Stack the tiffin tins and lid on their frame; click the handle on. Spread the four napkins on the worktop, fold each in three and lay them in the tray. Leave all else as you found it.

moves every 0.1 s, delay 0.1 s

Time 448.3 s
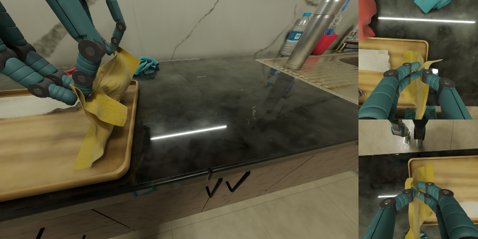C542 R469518282499600501402500478000t500492646i512505647m488502646e542444284 L457519336500600501598500521000t500505646i512496647m488494648e407463280 E500542

R514514503 L514513503
R510511502 L511509502
R507507502 L507507502
R504503501 L503504501
hold
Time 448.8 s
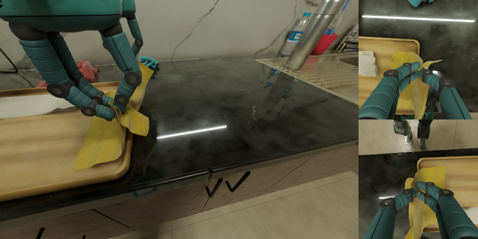C542 R476525283500600501402500479000t500492646i512505647m488502646e548447286 L464526337500600501598500521000t500505646i512496647m488494648e413467282 E500542

R500500500 L500500500
hold
hold
hold
L501501500
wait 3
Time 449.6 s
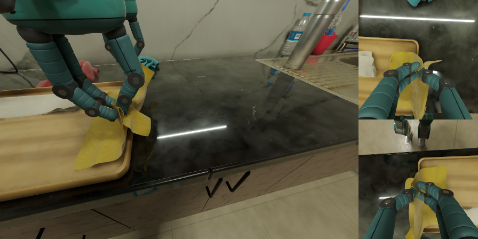C542 R477525284500600501402500479000t500492646i512505647m488502646e549448286 L464526338500600501598500521000t500505646i512496647m488494648e414467282 E500542

R497498499 L497498499
R495495499 L494495498
R492492498 L491492498
R489490497 L489489498
R486487497499500499500 L487487497
R484484497 L484485497
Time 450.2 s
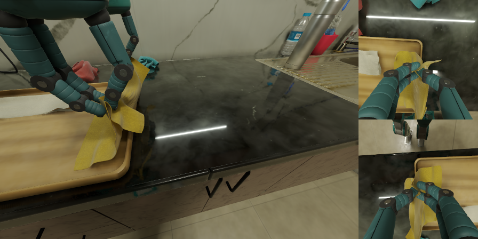C542 R473522283500600501402500479000t500492646i512505647m488502646e546446285 L461523337500600501598500521000t500505646i512496647m488494648e410465281 E500542

R483484496 L483484497499500500500
R483484496e485490494 L483483496
R483484496e484490494 L483484497
R483484497e485492494 L483484497
R482484496 L483485496
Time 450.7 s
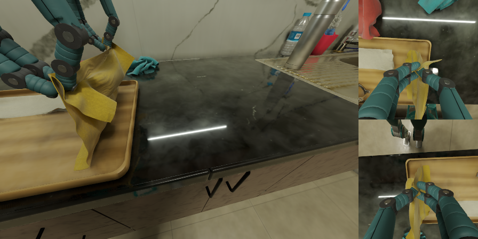C542 R464513281501600500402501478000t500492646i512505647m488502646e537442283 L452514335500600500598500521000t500505646i512496647m488494648e403461278 E500542

R482483496500501500500 L482483497
R483485496 L482485496
R482486496 L483486496
R481489496 L481488496
R480493496 L479492496
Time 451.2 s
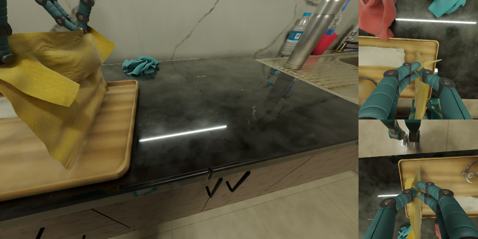C542 R454505279501600500402501479000t500492646i512505647m488502646e528439278 L442506332500600500598500521000t500505646i512496647m488494648e397456274 E500542

R478497496 L478497496
R477499495 L478500496
R477500495 L477501495
R480501496e480502487 L479502496
R488504497e489501492 L488503498
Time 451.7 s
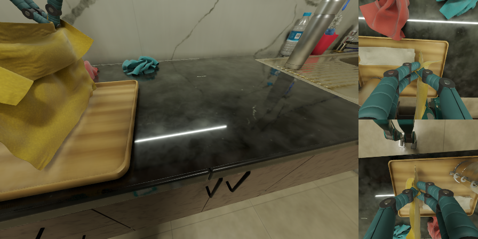C542 R442503276501600500402501479000t500492646i512505647m488502646e516440272 L430504330500600500598500521000t500505646i512496647m488494648e389455268 E500542

R498507499 L498505500
R510510502 L509510502
R518510504 L517511504
R521512505 L521512504
R520512505 L521512504
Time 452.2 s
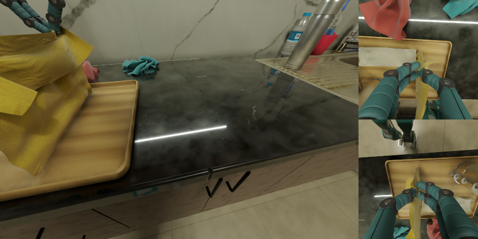C542 R443507276501600500402501479000t500492646i512505647m488502646e517442273 L430508330500600500598500521000t500505646i512496647m488494648e389457268 E500542

R519513504 L519513504
R519513503 L519513504
R521510503e519499509 L520510504500500499500
R522506504e520497508 L522506504
R522504504499500500500e521499507 L522504504
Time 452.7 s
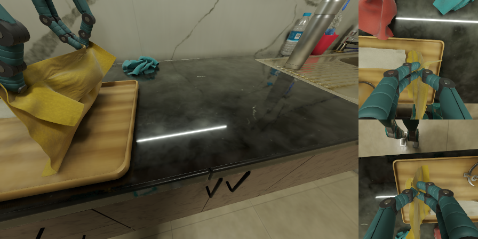C542 R454513279500600500402500479000t500492646i512505647m488502646e528443279 L441514332500600500598500521000t500505646i512496647m488494648e396461273 E500542

R521505503e520500507 L521505503
R519510503 L519510503
R517515503 L517516503
R516516504 L517515504
R516516504 L516516504
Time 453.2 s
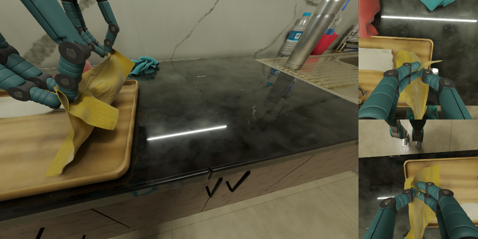C542 R465518280500600499402500479000t500492646i512505647m488502646e538444284 L453519334500600500598500521000t500505646i512496647m488494648e403463278 E500542

R514514503 L514515503
R512512502 L511512502
R509509501 L509509502
R506506501 L506506502
L503503501
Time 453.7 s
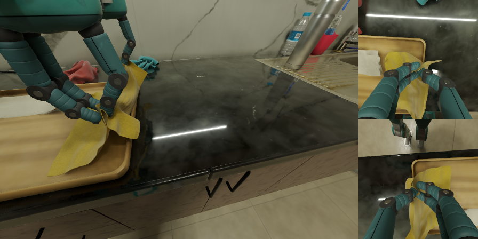C542 R472525282500600499402500479000t500492646i512505647m488502646e544448286 L460526336500600500598500521000t500505646i512496647m488494648e409467281 E500542

hold
hold
hold
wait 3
R500500499
hold
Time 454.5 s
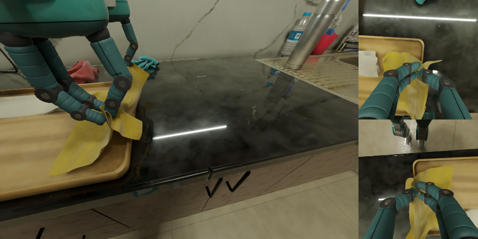C542 R473526282500600499402500479000t500492646i512505647m488502646e545448286 L460527336500600500598500521000t500505646i512496647m488494648e410468281 E500542

hold
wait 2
R502500501 L502500501
R505500502501500500500 L505499502
R507500502 L507499502
R507500502 L507500502
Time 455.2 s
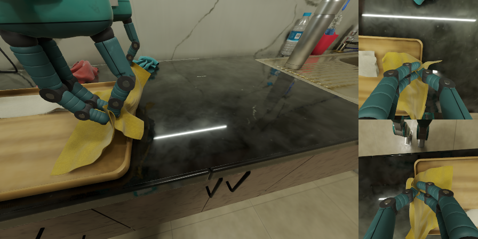C542 R474526282500600500402500479000t500492646i512505647m488502646e546448286 L461527336500600500598500521000t500505646i512496647m488494648e411468281 E500542

R500500500 L499500500
R491501498 L490500499
R485502497 L485502497
R484504497501500499500 L485504497500500499500
R485506497e480501495 L485506497
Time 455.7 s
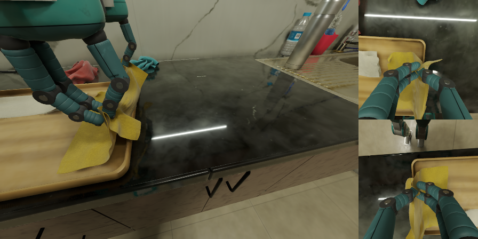C542 R471527282501600500402501479000t500492646i512505647m488502646e544448286 L458528336500600500598500521000t500505646i512496647m488494648e409468281 E500542

R486508497500500498500 L486508497501500498500
R486509497500500498500 L486509498501500497500
R487511497501500498500 L486511498
R487510498501500498500 L488511498500500498500
R488510498 L488510497
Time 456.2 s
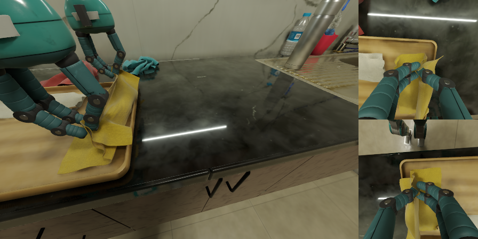C542 R464531281504600501402504479000t500492646i512505647m488502646e533451283 L452532335504600501598496521000t500505646i512496647m488494648e402470277 E500542

R488511497500500499500 L488510497500500499500
R488511497501500498500 L488511498501500498500
R489512497 L488512498
R490512498500500499500 L490512498500500499500
R492511498 L492511499500500499500
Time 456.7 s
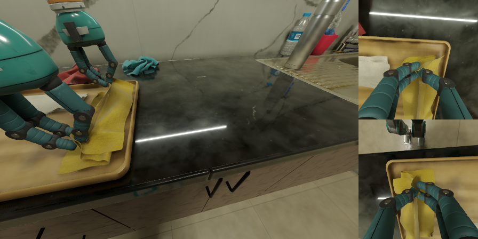C542 R458537279507600502403508479000t500492646i512505647m488502646e524456280 L445538333507600502597493521000t500505646i512496647m488494648e396473273 E500542

R494509498 L494510499
R495507499501500499500 L495508499
R496505500 L496505499500500499500
R498503500500500500500 L498502500
hold
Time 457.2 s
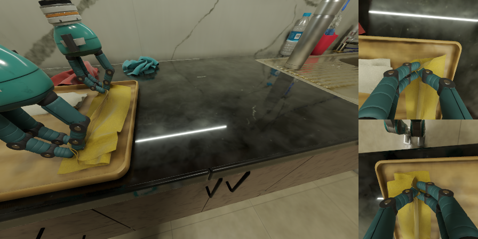C542 R454542279509600502403509479000t500492646i512505647m488502646e520460278 L441543332509600502597491521000t500505646i512496647m488494648e394475271 E500542

hold
hold
R498501499 L498501500
R496502499 L497502500
R495502498 L496503499
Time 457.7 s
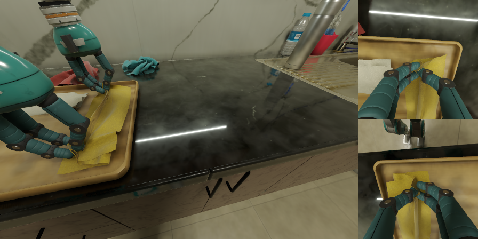C542 R454543278508600502403509479000t500492646i512505647m488502646e520460278 L441543332509600502597491521000t500505646i512496647m488494648e394476271 E500542

R495502498 L495503499
R496502499 L495502499
R496502499 L496502500
L498501500501500501500
hold
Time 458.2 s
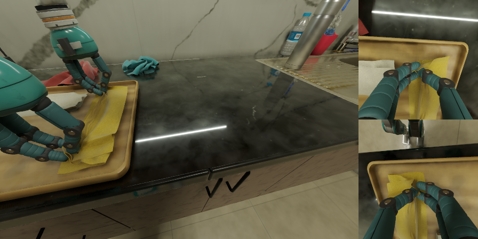C542 R451544278509600502403509479000t500492646i512505647m488502646e517462276 L439545332509600502597491521000t500505646i512496647m488494648e392476270 E500542

L500500500500500500500
hold
Ri500483491 Li500517491
R499500500t500514492i500490494m500492495 L499500500t500486492i500510494m500512493
R497500499t500499497i500504498m500506498 L498500500t500502497i500496498m500498497
R497500499t500489500i500513500m500516500 L497500500t500514500i500486500m500488499
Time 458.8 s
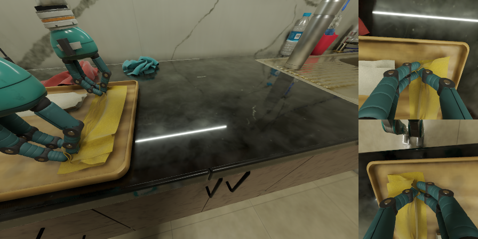C542 R451544278508600502403509479000t500492646i512505647m488502646e517462276 L439545332508600502597491521000t500505646i512496647m488494648e392476269 E500542

R497500499t500487501i500515501m500517501 L497500499t500516501i500485500m500486500
R497500500t500488501i500512501m500514501 L497500499t500514502i500487501
R497500500499500500500t500495500i500505500m500506500 L497500499t500506500i500494500m500494500
R497500500t500499500 L497500500t500501500i500499500m500499500
R497501500 L497501500
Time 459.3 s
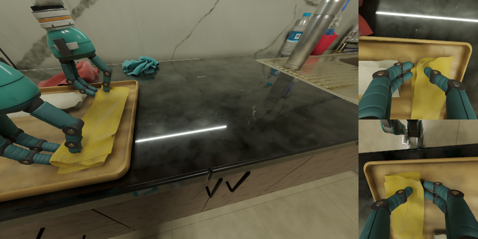C542 R449544277509600502403509479023t500480645i512519647m488519646e515463275 L437545331508600502597492521023t500521646i512480647m488481647e391476269 E500542

hold
hold
hold
R501495500 L500496500
R501491500500500501500e502490502 L500491500
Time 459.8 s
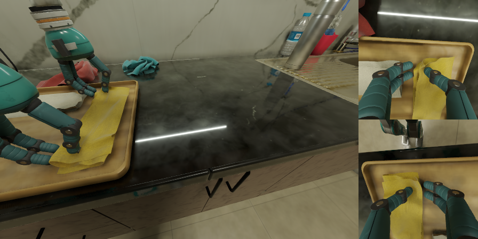C542 R448544277509600501403509479022t500480645i512519646m488519646e515463275 L436545331508600502597491521022t500520646i512481647m488481647e391476268 E500542

R500486499 L501486500499500501500
R501482500500500502500 L501483499499500502500
R504477501500499503500 L501479500500499502500
R507475502500498502500 L502476501499498502500
R510474503500497502500 L504474502499497503500
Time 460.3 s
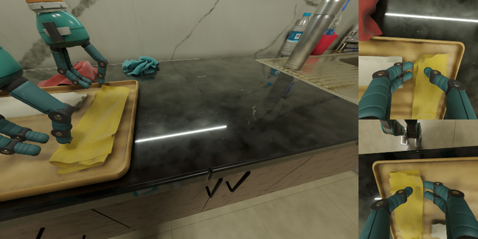C542 R449535277505600501403505478022t500480645i512519646m488519646e518456277 L436537331506600502597494522022t500520646i512481647m488481647e391472269 E500542

R512476504499496503500 L505475503499496503500e507484507
R512479505499496503500 L505478502499496502500
R510483504499497502500 L504482502499497502500
R507487503499497501500 L503486502499498502500
R505492502 L503491501500498501500
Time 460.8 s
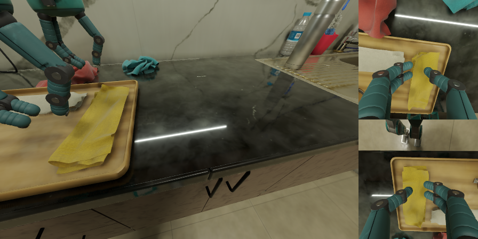C542 R455523280500600501404500472022t500480645i512519646m488519646e528449281 L438524333502600500596498528022t500520646i512481647m488481647e394464272 E500542

R503496501 L501496501
R501498500
hold
hold
hold
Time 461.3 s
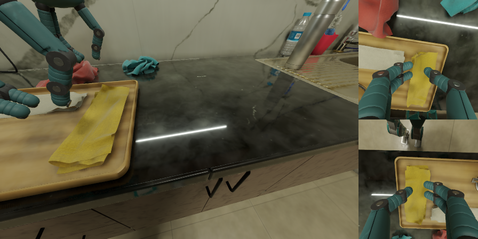C542 R457520280500600500404500471022t500480645i512519646m488519646e530448282 L439521333501600500595499530022t500520646i512481647m488481647e395463273 E500542

B502496503
B507491507
B511484512
B515478516
B519474520
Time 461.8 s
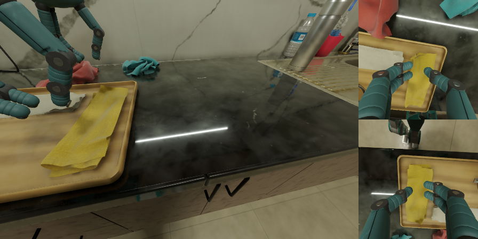C542 R459518284500600500405500470022t500480645i512519646m488519646e532445285 L441519337501600500595499531022t500520646i512481647m488481647e397461276 E500542

L501499500 B522471523
B523468525
B524467526
B524467526
B523468525
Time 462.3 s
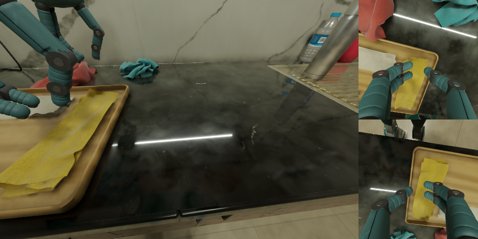C542 R460522282500600500404500471022t500480645i512519646m488519646e532450281 L443523335501600500596499529022t500520646i512481647m488481647e397465274 E500542

B521471523
B518475520
B514480516
B510486511
B506492506
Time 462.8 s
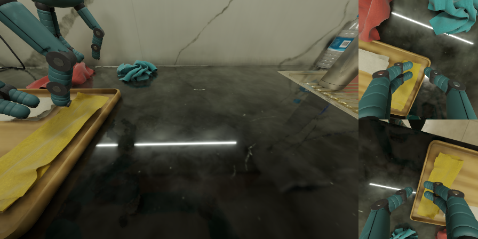C542 R457519282500600500404500472022t500480645i512519646m488519646e530447281 L440520335501600500596499529022t500520646i512481647m488481647e394462274 E500542

hold
hold
hold
hold
hold
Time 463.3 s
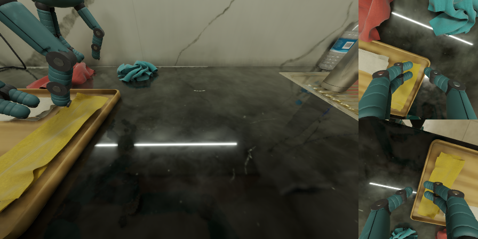C542 R455521277500600500404500471022t500480645i512519646m488519646e528449279 L438522330501600500596499529022t500520646i512481647m488481647e393464270 E500542

hold
hold
R505498502500498500500t500497500i500503500m500503500 L500499501501501500500t500502500i500498500m500497500
R511496504501495500500t500496500i500504500m500504500 L501498502501502500500t500507500i500493500m500493500
R518496506500493500500 L502499504501503500500
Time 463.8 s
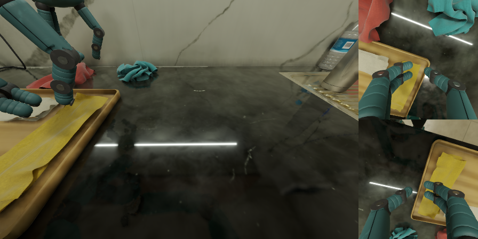C542 R456521278500600501405500469025t500479645i512520646m488521646e529449279 L438522331501600501596499528024t500521646i512480647m488480647e393464270 E500542

R523497508500491500500 L502501505501505500500
R529497511500488500500 L502503507502506501500
R534496512500486499500 L503504508503506501500
R536495513499485499500 L504504508502507501500
R536495513499485500500e535495503 L503504508502507500500
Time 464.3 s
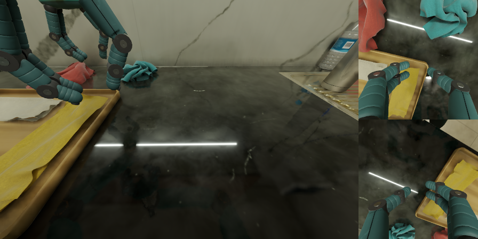C542 R470519283500600501413501452030t500476645i512523646m488523646e543448282 L439523334500600504598499520036t500527646i512474647m488474647e395465271 E500542

R535496513500485500500 L503504508502507500500
R534496512500485499500 L503505508502507501500
R533497511500485499500 L503505508503507501500
R532498511500485499500 L503503508503507500500
R530499509500485499500 L503503508502507500500
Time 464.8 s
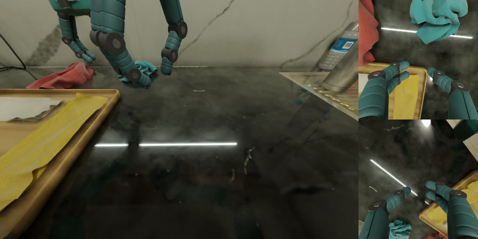C542 R491517290500600501432501426030t500476645i512523646m488523646e563447283 L441526339500600508600500505036t500527646i512474647m488474647e397466273 E500542

R529500508499485500500 L503504508502507501500
R528500509499485500500 L503504508502507501500
R528500509500485499500 L503504508502507500500
R528500508500485499500e524498493 L502504508503507500500
R528500508500485500500 L503504508503507501500
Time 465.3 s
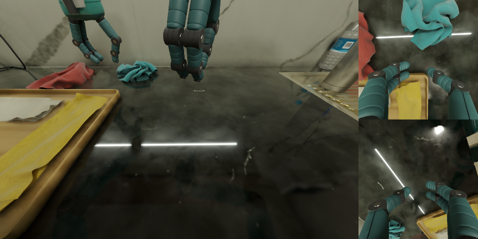C542 R507517295500600501456501410030t500476645i512523646m488523646e578449281 L442528343500599512600501491036t500527646i512474647m488474647e400467274 E500542

R528500508500485500500 L503504508502507501500
R529500508500485499500 L503504508502507501500
R528499509500485499500 L503504508502507500500
R527500509500485500500 L503504508502507500500
R524500507500487500500 L502504507502506500500
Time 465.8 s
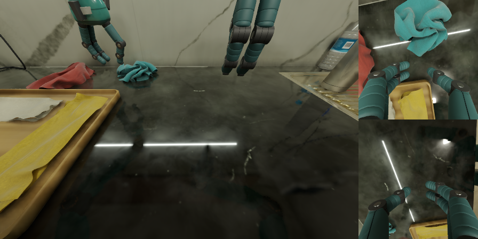C542 R522517300500600501484501401030t500476645i512523646m488523646e591449276 L444530348501599515597502478036t500527646i512474647m488474647e403469276 E500542

R520500506500489499500 L502503506502505500500
R515500504500492499500 L501502504502504501500
R510500503500495500500 L501501503
R505500502500497500500 L501500502500501500500
hold
